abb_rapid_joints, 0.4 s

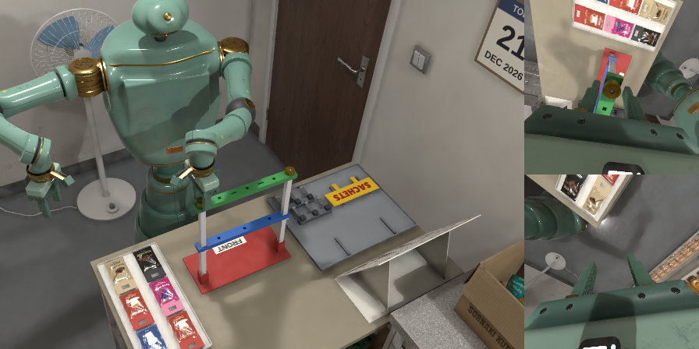R joints 94 76 -83 108 -129 121 -70, 399 -411 352, 1 0 -100, 87 -49 0, 55. L joints 90 -10 -54 44 119 -147 -152, 547 -14 402, 0 0 -100, -98 -21 0, 41. Torso joints 452. Base. Camera 1556 -291 1543, -65 29 -70, 35 94 7
T_ROB_R: MoveAbsJ [93.8,76.2,-82.5,108.1,-128.5,120.7,-69.6], vmax, fine, tool0;
T_ROB_R: g_MoveTo 55.0;
T_ROB_L: MoveAbsJ [89.9,-9.8,-53.6,43.7,119.4,-147.5,-151.6], vmax, fine, tool0;
T_ROB_L: g_MoveTo 41.4;
Set_torso [452.3];
Set_base [0.0,0.0,0.0];

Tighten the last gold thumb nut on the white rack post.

T_ROB_L: MoveAbsJ [92.4,-8.2,-60.8,43.6,122.9,-141.3,-117.5], vmax, fine, tool0;
Set_base [0.0,-0.2,0.0];
